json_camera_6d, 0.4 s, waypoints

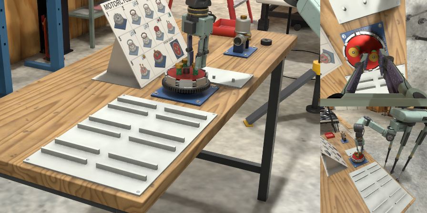R 111 -141 1637, -2 92 40, 76 28 -59, 27. Base. Camera 626, 2 -92 -40
{"arm": {"position": [0.111, -0.141, 1.637], "rotation": [0.655, -0.292, 0.697, 0.755, 0.278, -0.593], "gripper": 0.027}, "base": [0.000, 0.000, 0.000]}

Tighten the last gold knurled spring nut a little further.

{"arm": {"position": [0.110, -0.156, 1.630], "rotation": [0.655, -0.291, 0.698, 0.755, 0.279, -0.593], "gripper": 0.038}, "base": [0.000, 0.000, 0.000]}
